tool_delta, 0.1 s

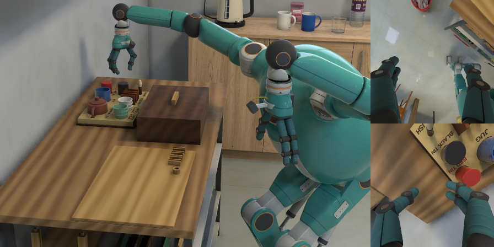R -256 770 2370, -1 100 -1, -74 -1 -68, 54, tips 0 -36 145, 12 35 146, -12 35 147. L 223 632 1333, 0 100 0, -39 0 92, 126, tips 0 75 145, 12 -74 147, -12 -74 147. Base. Camera 876, 0 39 92, 100 0 0

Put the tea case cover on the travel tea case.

R501500492500500502494t500504500i500495500m500495500 L500500500 B500500500
